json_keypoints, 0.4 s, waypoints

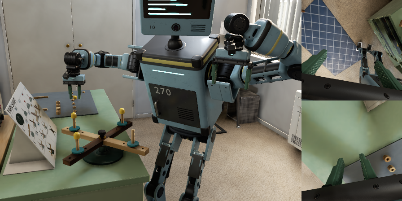R 266 -513 147, 1 0 -100, 54 -84 0, 36. L 319 351 369, 0 -1 -100, 0 -100 1, 110. Base. Camera 1351 673 643, -80 -51 -31, -54 84 1
{"right": {"points": [265.0, -513.6, 267.1, 251.4, -489.8, 147.0, 281.4, -537.0, 147.2]}, "left": {"points": [318.9, 351.8, 489.0, 319.3, 285.9, 369.5, 319.5, 415.9, 368.5]}, "base": [0.0, 0.0, 0.000]}

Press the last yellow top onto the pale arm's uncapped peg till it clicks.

{"right": {"points": [163.4, -622.5, 239.1, 149.3, -599.1, 118.9, 179.2, -646.3, 119.2]}, "left": {"points": [319.2, 351.9, 488.4, 319.4, 286.1, 368.8, 319.6, 416.1, 368.0]}, "base": [-0.1, -0.2, 0.000]}
